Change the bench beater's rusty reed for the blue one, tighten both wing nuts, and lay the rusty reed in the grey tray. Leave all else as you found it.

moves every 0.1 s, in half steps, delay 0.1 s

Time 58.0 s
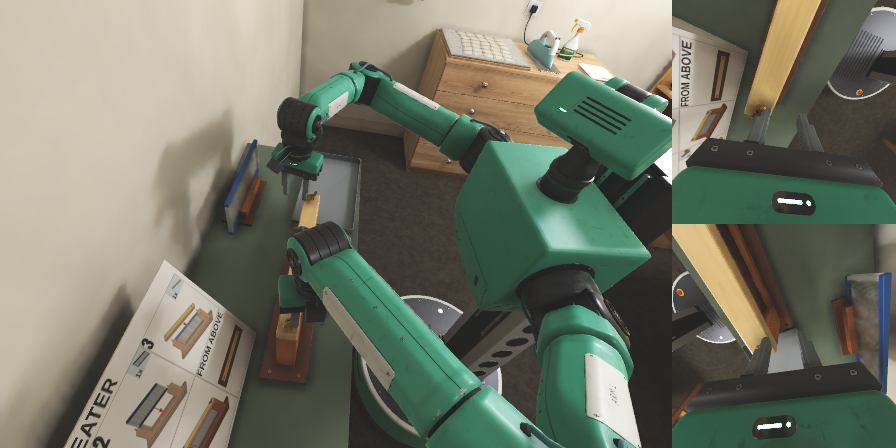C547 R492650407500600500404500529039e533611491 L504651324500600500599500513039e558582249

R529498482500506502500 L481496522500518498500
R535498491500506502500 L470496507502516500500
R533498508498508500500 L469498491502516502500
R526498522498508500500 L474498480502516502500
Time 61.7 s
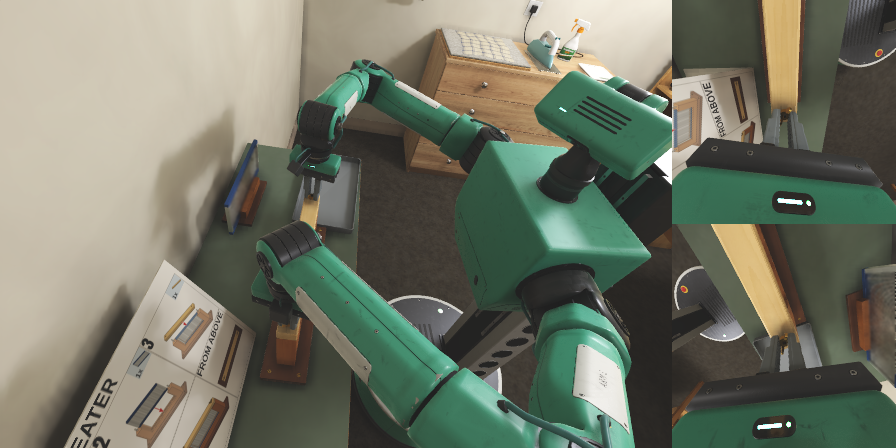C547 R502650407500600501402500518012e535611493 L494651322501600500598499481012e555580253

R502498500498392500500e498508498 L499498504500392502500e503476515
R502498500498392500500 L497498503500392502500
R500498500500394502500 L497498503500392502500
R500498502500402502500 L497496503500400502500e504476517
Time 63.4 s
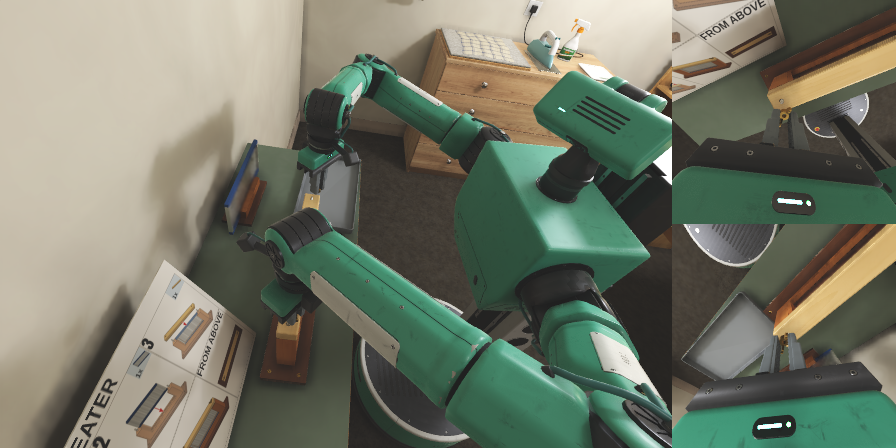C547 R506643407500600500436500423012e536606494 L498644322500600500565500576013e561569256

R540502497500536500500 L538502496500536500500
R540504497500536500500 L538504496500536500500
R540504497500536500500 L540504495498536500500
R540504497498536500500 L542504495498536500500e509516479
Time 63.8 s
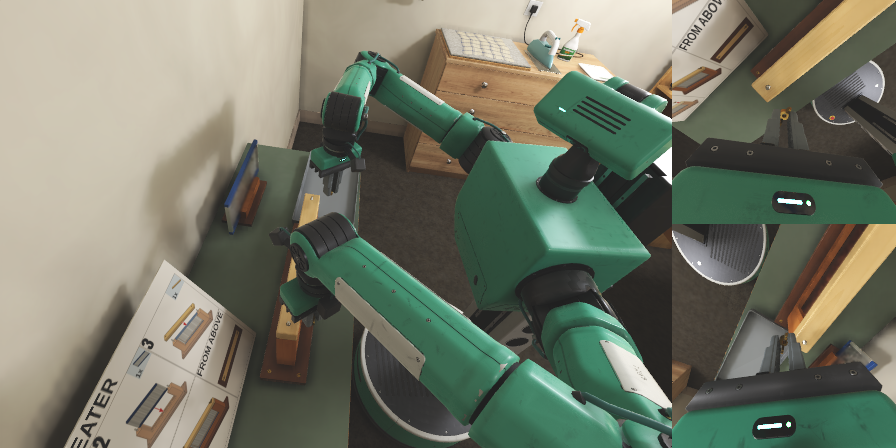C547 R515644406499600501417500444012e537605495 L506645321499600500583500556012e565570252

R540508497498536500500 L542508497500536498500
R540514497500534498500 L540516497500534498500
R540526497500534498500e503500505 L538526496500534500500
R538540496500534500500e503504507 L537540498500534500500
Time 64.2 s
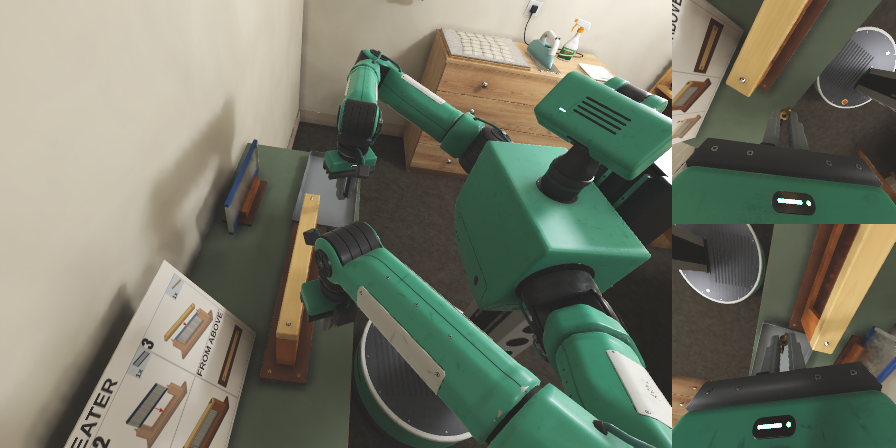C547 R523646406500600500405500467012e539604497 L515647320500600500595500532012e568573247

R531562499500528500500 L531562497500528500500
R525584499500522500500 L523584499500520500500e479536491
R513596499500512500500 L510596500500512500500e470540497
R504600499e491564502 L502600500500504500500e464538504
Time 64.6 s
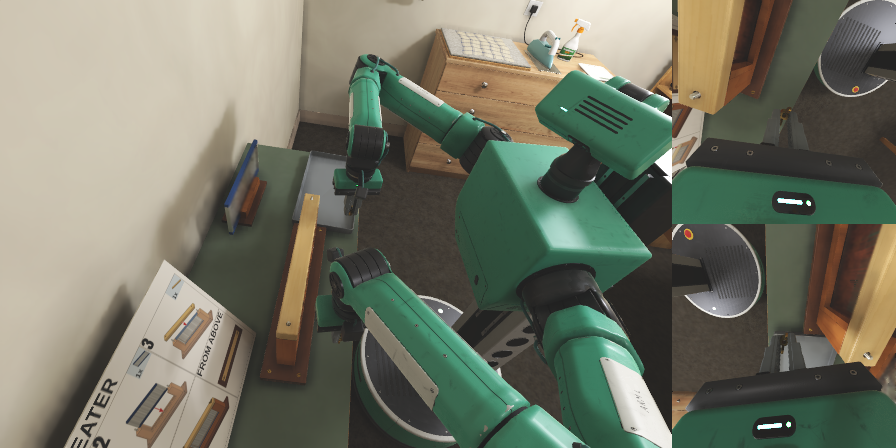C547 R529662405500600500401500487012e539608498 L520663320500600500599500513012e566579244

R502600500e494570501 L502600500e463538510
R503598503 L502596500e462538512
R504584501 L502584500e467532511
R502568500 L502568500e471530512
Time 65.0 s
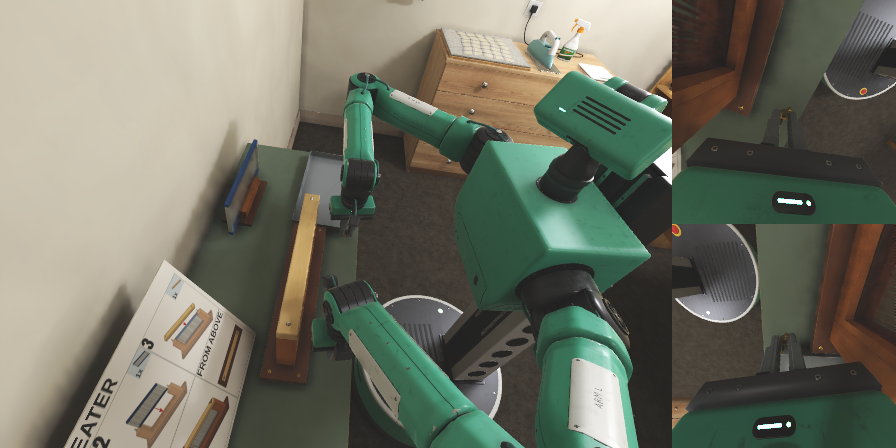C547 R529684405500600500401500487012e537622498 L521684320501600500599499512012e559587245

R502550500 L502550500e478526507
R502534500 L500534500
R502524500 L500524500
R502520500 L502518500
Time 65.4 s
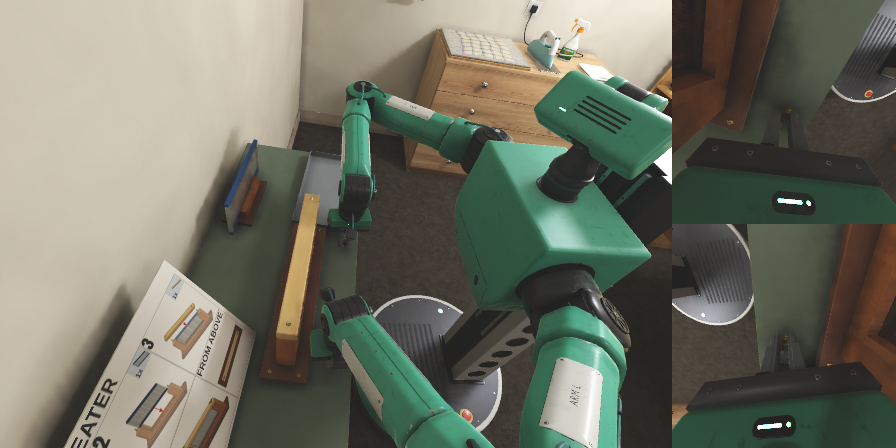C547 R529694405500600500401500487012e537628498 L521695320500600500599500512012e554592247

R502510500 L502510500
hold
hold
R502504500500500500527 L502502500500500500527
R502500500 L502498500
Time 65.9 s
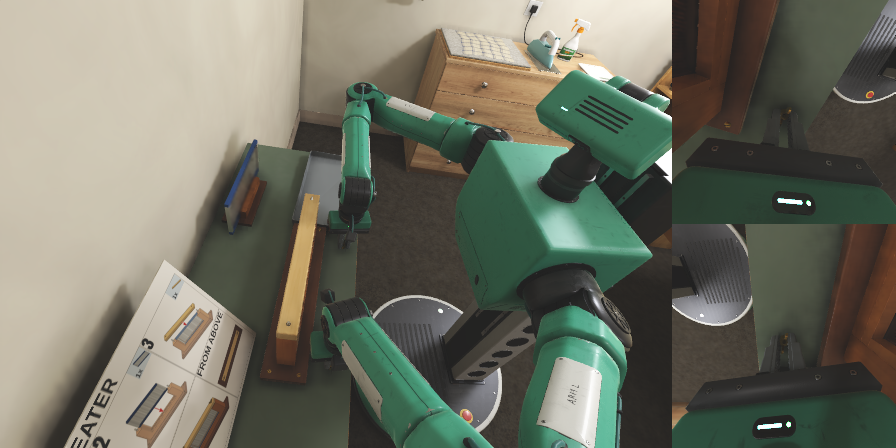C547 R529695405500600500401500487012e537629497 L521696320500600500599500512012e553593247

R502498500 L502496500
R502492500 L502490500
R504486501 L504486501
R502476500 L502478500
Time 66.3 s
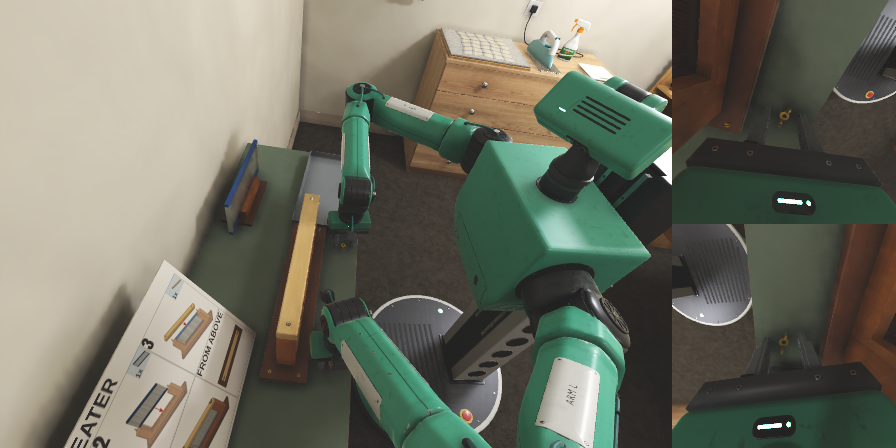C547 R529695405500600500401500487039e537629498 L520696320500600500599500512039e553592247

R502452500 L502454500
R500430500498500500500 L502432500
R502418502496502499500 L504418501e527472490
R499414504492504500500 L504414501500500500536e529476488
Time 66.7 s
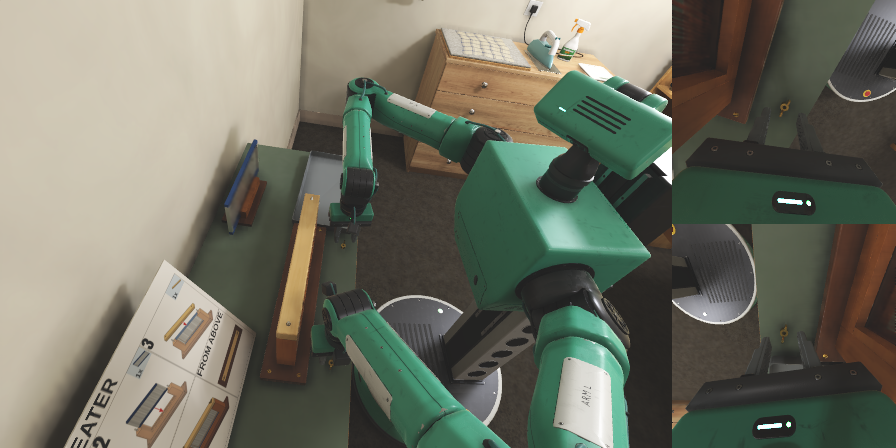C547 R529686405500600500401500487039e537625498 L520687320500600500599500512039e557588246

R497414503484504500500 L503414505504502499500
R495416505476506499500 L502414509509504498500
R492424508469508499500 L502414517518506500500
R492432508467508499500e550494552 L502416527529506500500
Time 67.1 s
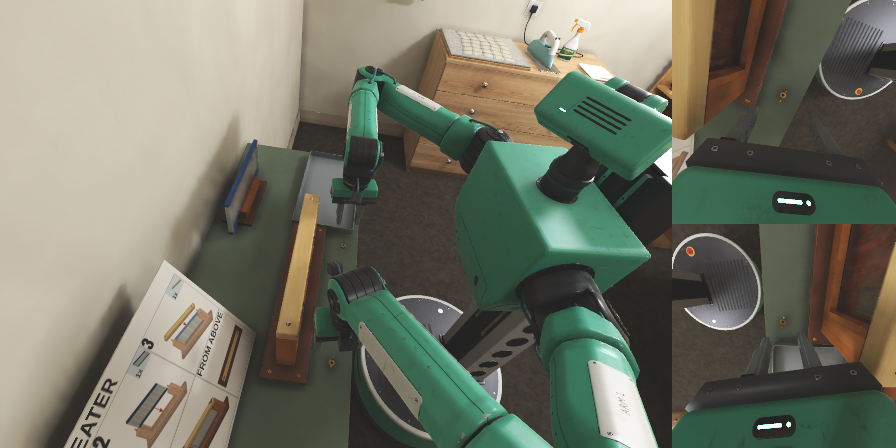C547 R528669406500600491401499489039e542618505 L521670321500600503599500511075e565582243

R492442508467510501500 L499422531533508499500e527520469
R490448508465510500500 L496430534535510500500
R492454508466508498500 L488440542535510500500
R492456508466510498500 L479446555535510500500e492496506
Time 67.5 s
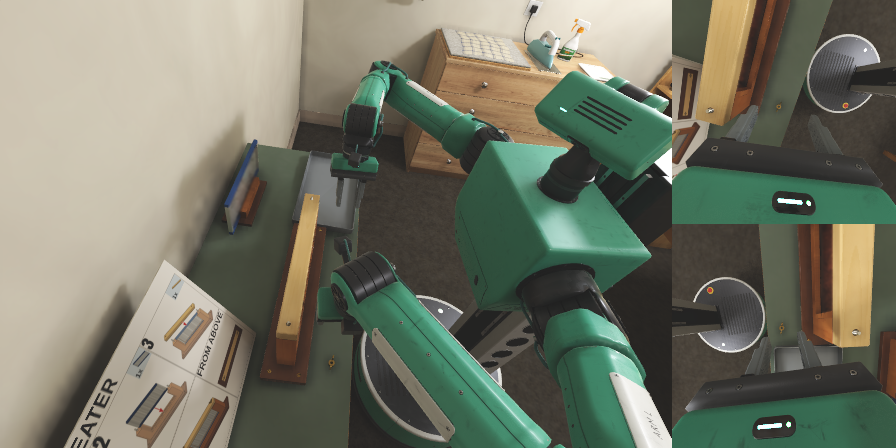C547 R526654408499593464400498498039e554619516 L520651327500596526600498505075e572585236

R490458510465510500500 L466462568535510500500e473494520
R490458510465510500500 L455476580533508501500e455494535
R492464508471508500500 L446488586531508501500e443498544
R494474507479506501500 L442496585529508500500
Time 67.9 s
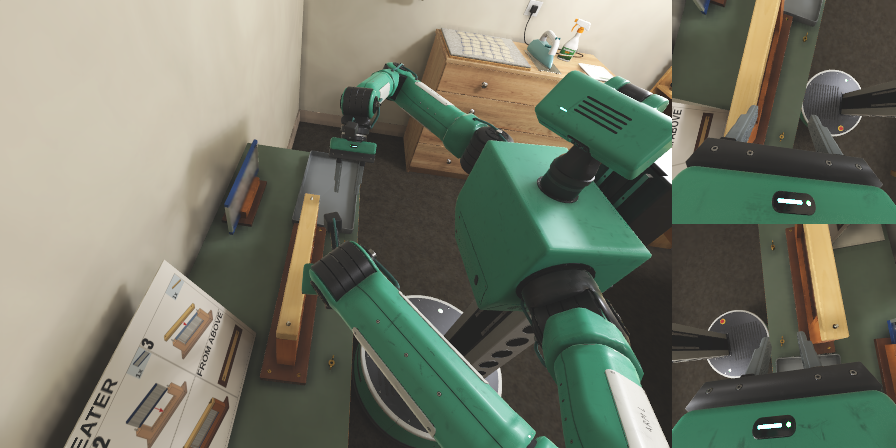C547 R524646409497583444400499504039e565622524 L514643339502588547600498498075e567584240

R497484503487502501500 L446500576525506499500
L455500564520504501500e449510542
L469498546516504502500e466504533
L481498530512502501500e477508521
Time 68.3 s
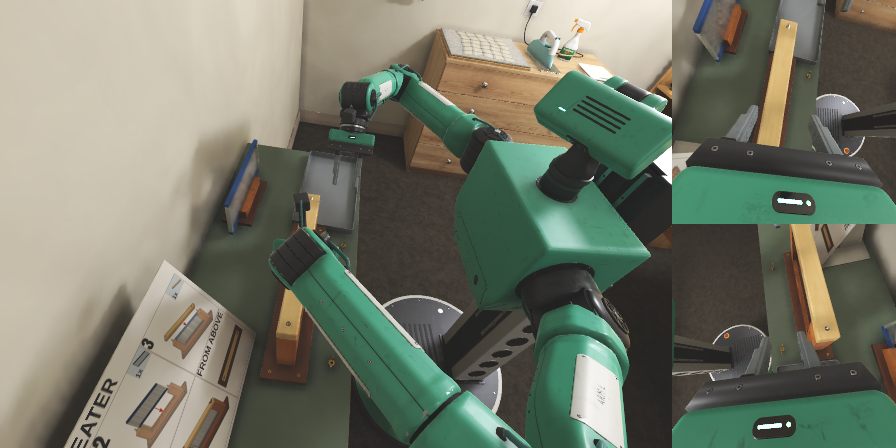C547 R522641411495574433400500508039e569623527 L501642356505578563600499493075e554586250

R504498499 L493498515e486510509
hold
hold
hold
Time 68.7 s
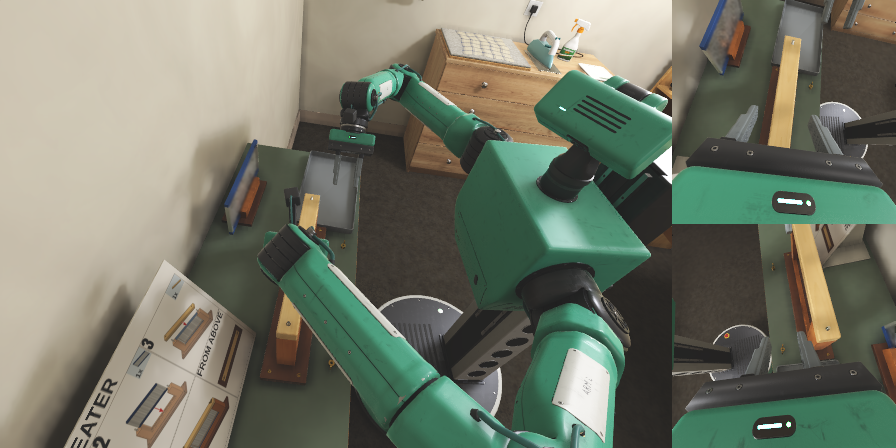C547 R522641411495574433400500508039e569623527 L497642362506573568600500492075e551586252

L502500498
hold
L502500498
L503500497
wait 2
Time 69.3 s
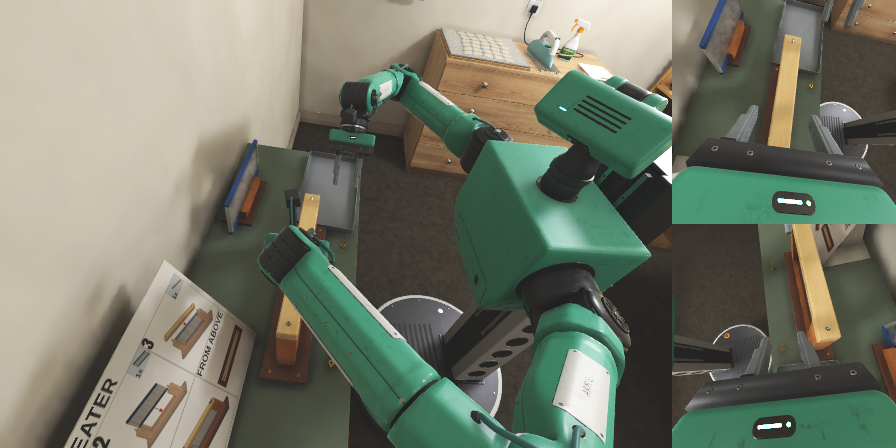C547 R522641411495574433400500508039e569623527 L497642362506573568600500492075e551587252

hold
L503508505
L504520509
L503536513
L502544517
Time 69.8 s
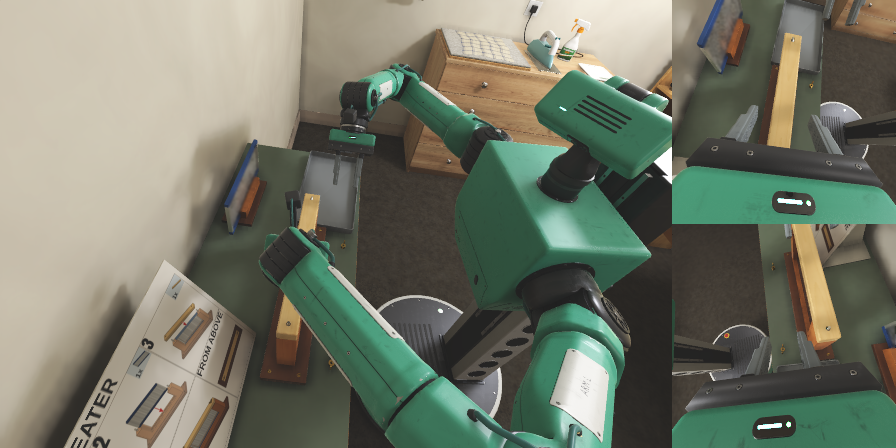C547 R523641411495574433400500508039e569623527 L497645362506573568600500492075e551587253

L505546515
L503542513
L504534509
L503524507
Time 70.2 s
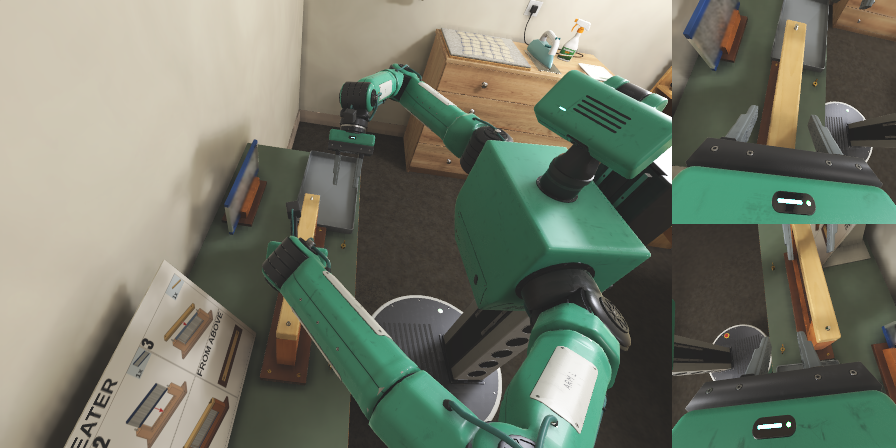C547 R522641411495574433400500508039e569623527 L498655366506573568600500492075e547590255

L502510502
hold
hold
L502500498500498500460
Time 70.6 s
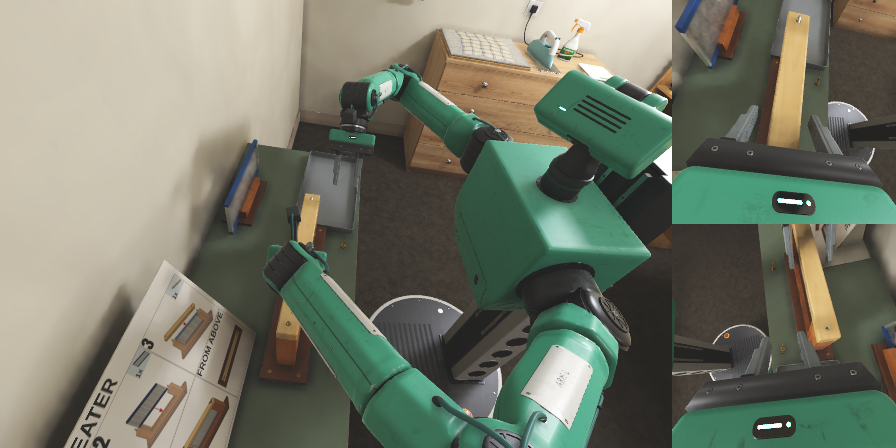C547 R522641411495574433400500508039e569623527 L498658367506573568600500492075e546591256

L502500498500498500460
L502498498500500500460
L502498498500500500460
L500498500500500500490
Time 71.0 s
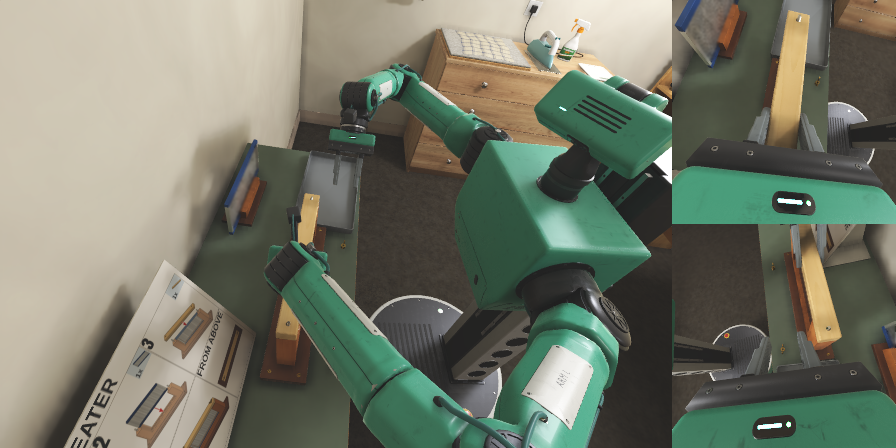C547 R523641411495574433400500508039e569623527 L498658367505573568600500492040e546591256

L500498500500500500490
L500498500500500500490
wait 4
L502484498
L502466498
L502446500
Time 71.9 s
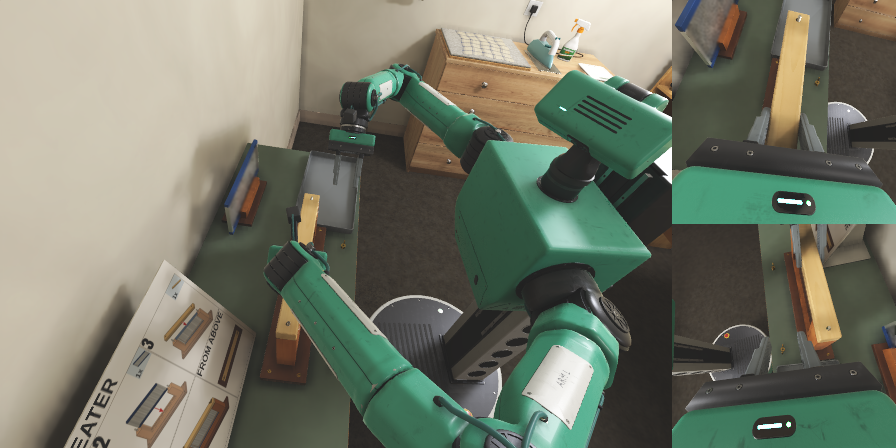C547 R522641411495574433400500508039e569623527 L498657367506573568600500492040e546591256

L503434497
L508432483e520484486
L516440467e529492472
L528462439
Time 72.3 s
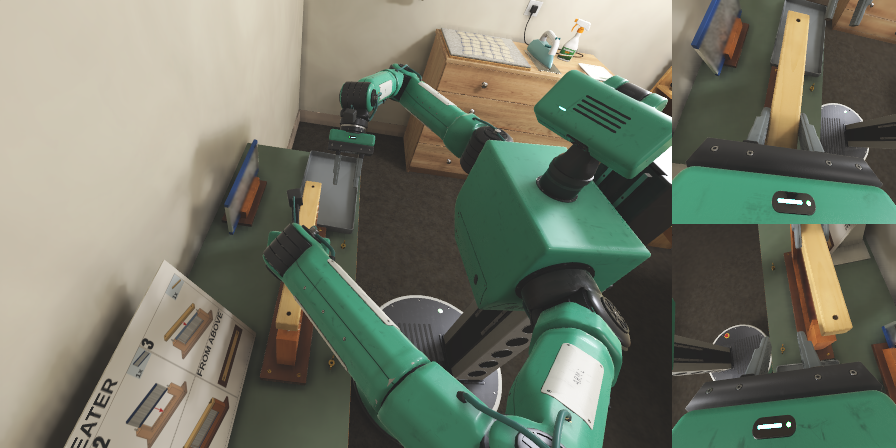C547 R522641411495574433400500508039e569623527 L498647366505574567600500492040e550586254

R501498496 L538486414e562504436
R495498485 L543500403e570504434
R486500470 L545504402500502500500
R475504449 L543504401
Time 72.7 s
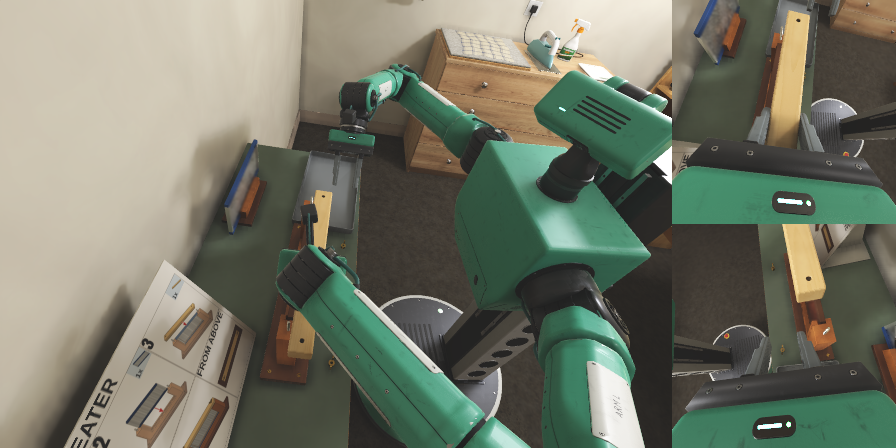C547 R522641409495574433400500508039e568623526 L505641349505573568600500493040e563586242

R462506432 L543506399
R457504420 L543506399500500500500
R454504416 L543504401
R454504416e426492430 L541504411
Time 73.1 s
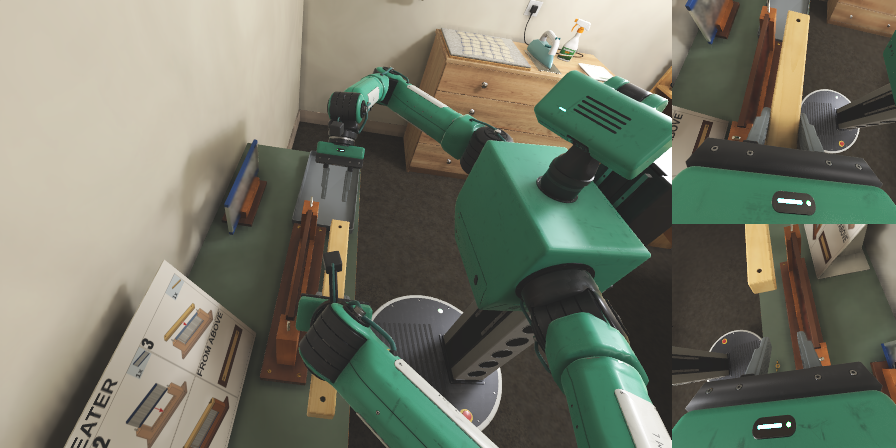C547 R514642396495575434400500507039e553624516 L515642328505573568600500492040e581593228

R453504418e432492429 L536504422
R454504422e438494429 L527502443e544538477
R459506429 L518500465e528532486
R468502450 L510498484e509514496
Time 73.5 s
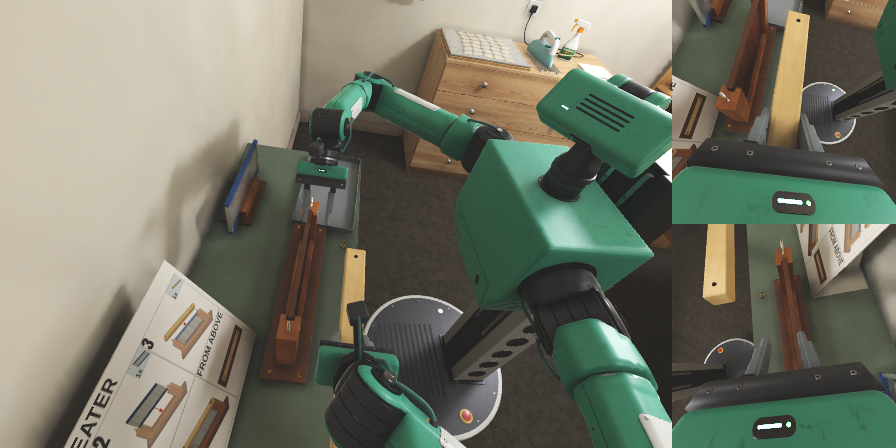C547 R505643379495575434400500507039e538622500 L522643312505573568600500492040e595603220

R480498469 L503496497
R492498488
hold
R502498500
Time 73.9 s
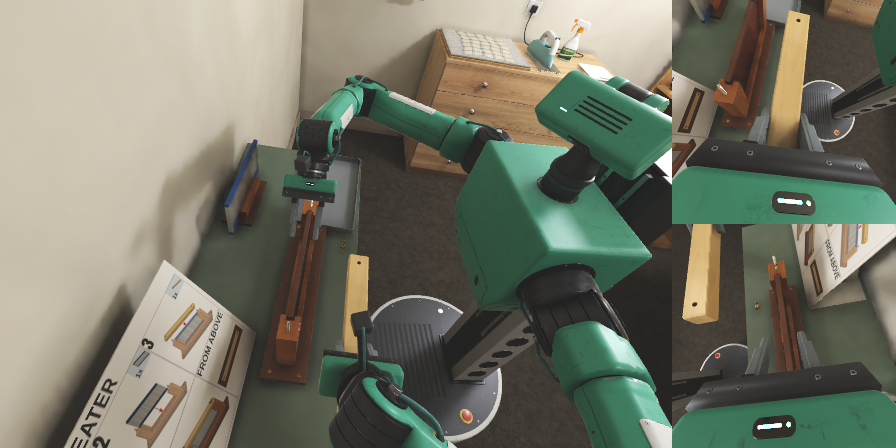C547 R499644369495575434400500507039e533621492 L523643309506573568600500492040e597605219

hold
hold
hold
R503498505 L503496505
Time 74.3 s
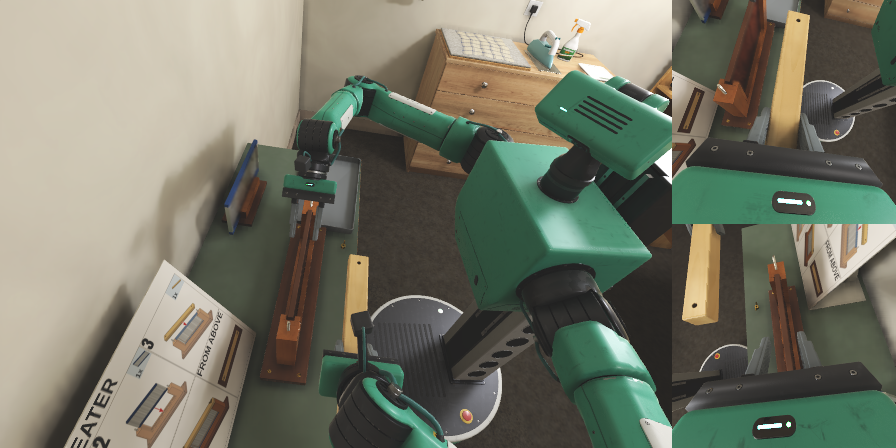C547 R499645368495575434400500508039e533621492 L523643309506573568600500492040e597605219

R503498507 L503494505
L503494505
hold
hold
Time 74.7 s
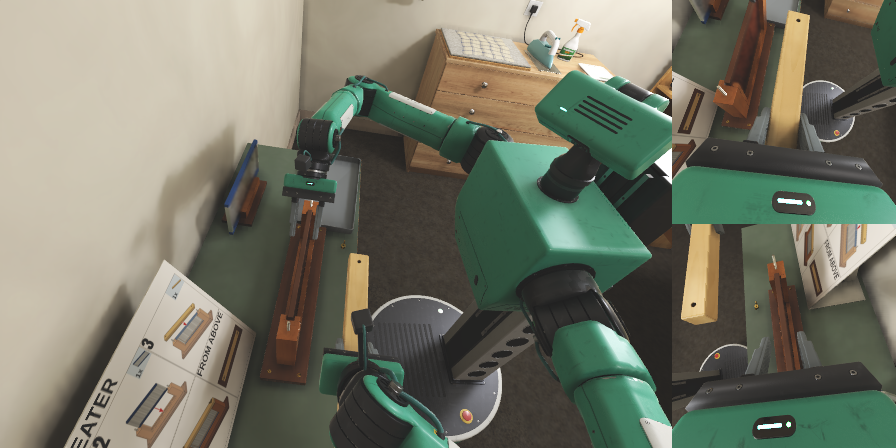C547 R499644369495574434400500508039e533621492 L523643310506573568600500492040e597604219

hold
R503508497
R502518492
R501532488
R500542484
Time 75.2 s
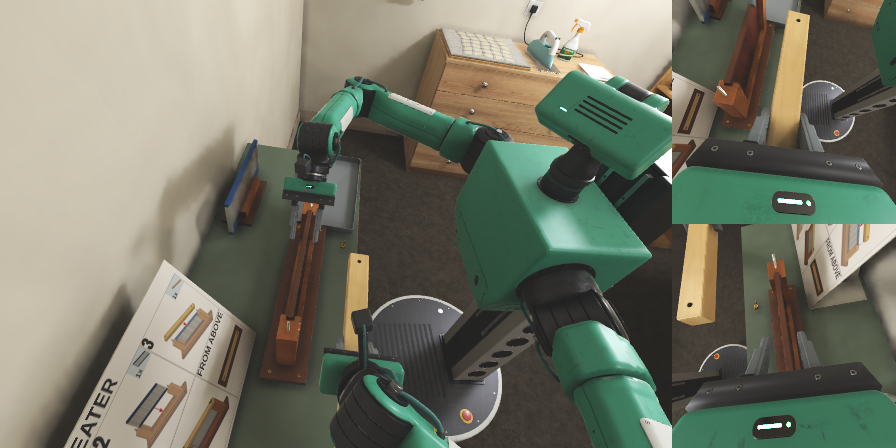C547 R499646368495575434400500508039e533622492 L523643310506573568600500492040e597604219

R501546486
R501540488
R502532492
R503524495
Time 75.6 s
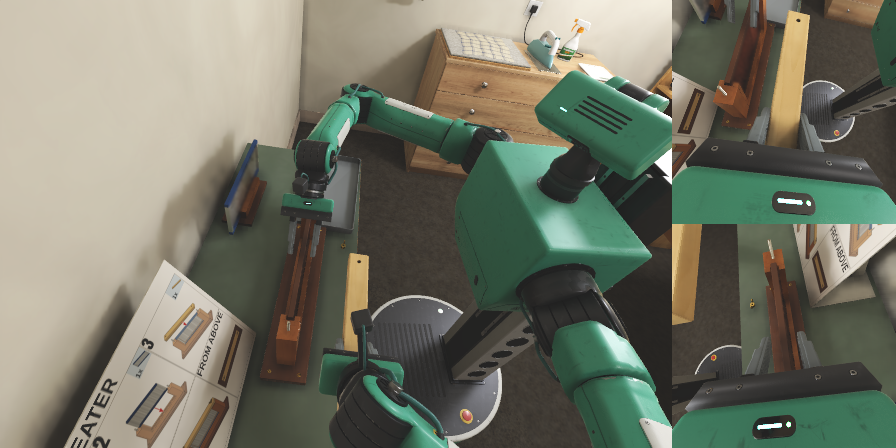C547 R499656364495575433400500508039e531627489 L523643310506573568600500492040e597604219

R502512498
hold
hold
R502498502498500500461
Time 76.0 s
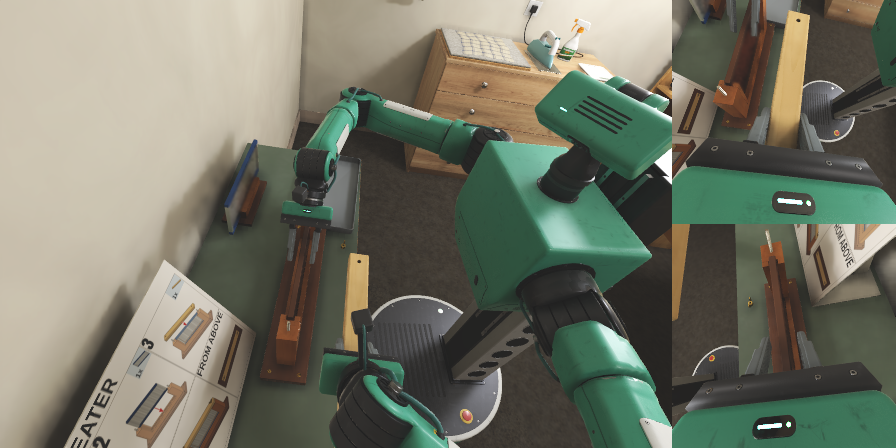C547 R499659363495574433400500508039e531629489 L523643310506573568600500492040e597604219

hold
hold
hold
hold
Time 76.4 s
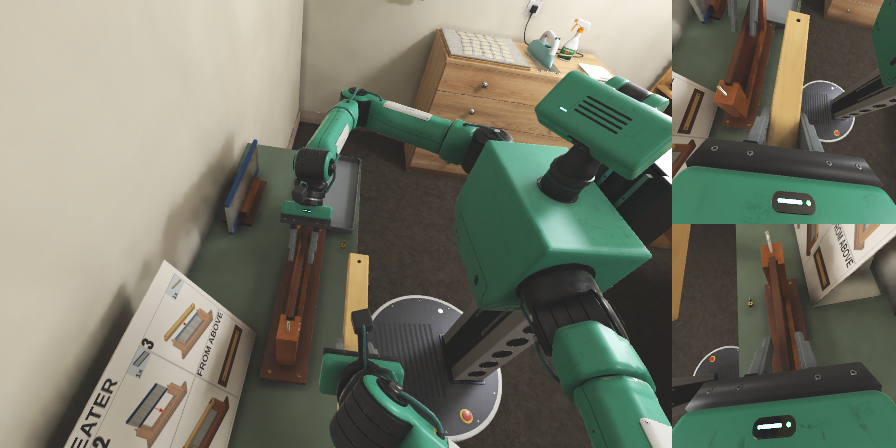C547 R499659363495574433400500508033e531629489 L523643310506573568600500492040e597604219

hold
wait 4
R502484502
R503468503
R504452501
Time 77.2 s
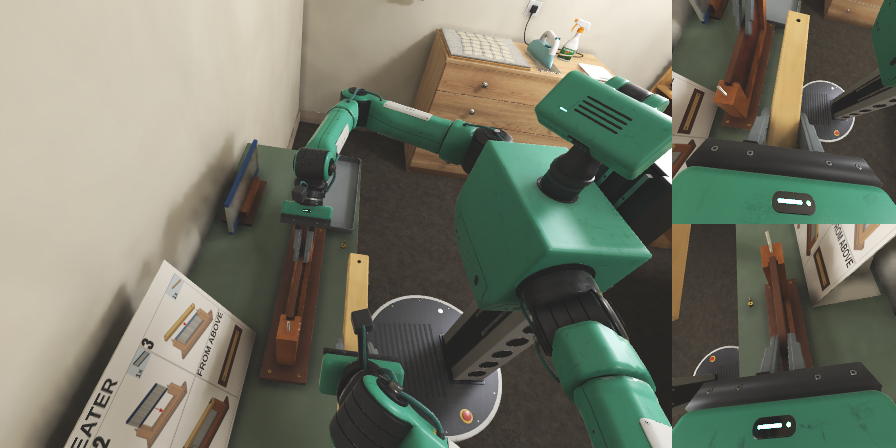C547 R499659364495574433400500508012e531629489 L523643310506573568600500492040e597604219

R504440501
R502420502
R502408502
R504400501e498448491
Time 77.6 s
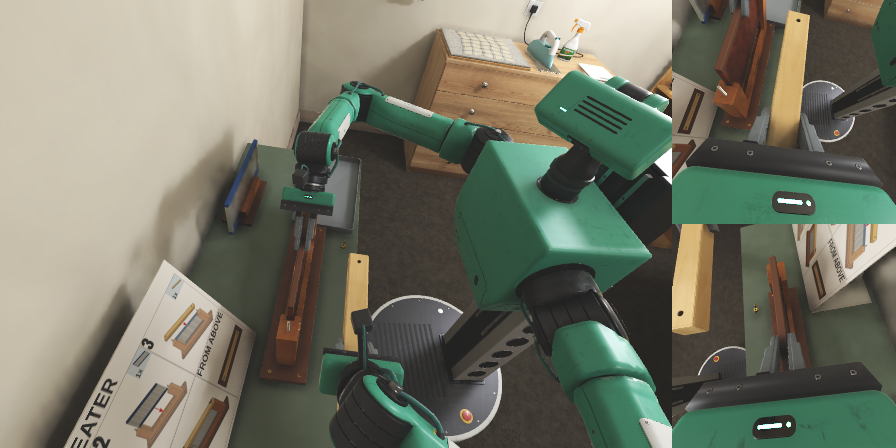C547 R499646364495574433400500508012e530623488 L523643310506573568600500492040e597604219

R503400503
R503402515500500502500
R503412531499500506500
R506442565499502512500
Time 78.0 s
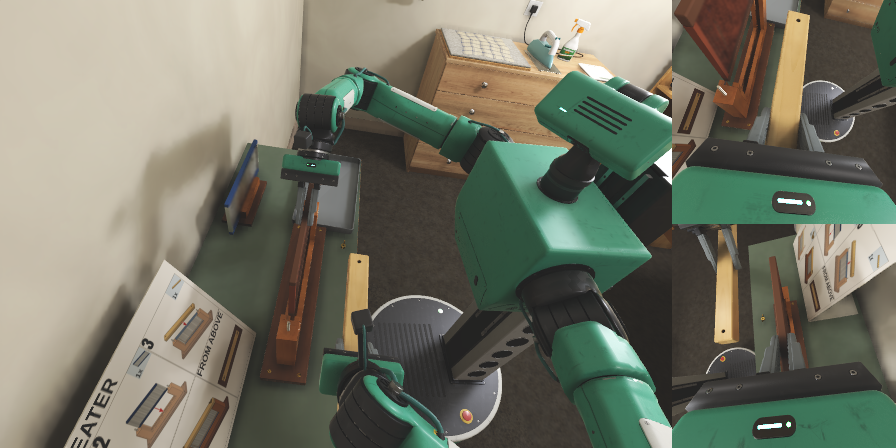C547 R499628364495574433400500508012e530612486 L523643310506573568600500492040e597604219

R509478594500502516500
R510498611502500519500
R509508613502500519500e567516585
R508510609502502519500e572520582
